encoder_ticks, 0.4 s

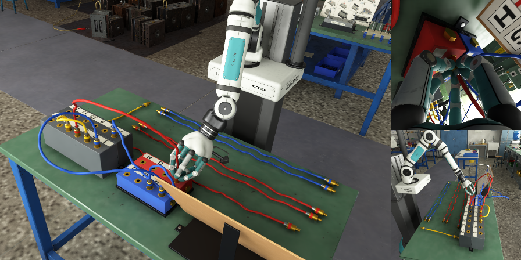R joints -21 35 115 -98 25 133, 658 111 88, 60 -22 -77, 72 -28 64, 10, tips 0 -15 141, 13 -5 146, 9 8 145, -8 9 145, -13 -4 146. Torso joints 706. Base. Camera 1290 561 798, -69 -44 -57, -57 82 6
1815,2449,3361,937,2330,3559,10,0,-15,141,13,-5,146,9,8,145,-8,9,145,-13,-4,146,706,0,0,2048

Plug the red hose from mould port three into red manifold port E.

1814,2447,3363,933,2331,3564,0,0,-14,141,4,-2,137,3,4,138,-3,4,138,-3,-1,137,706,0,0,2048
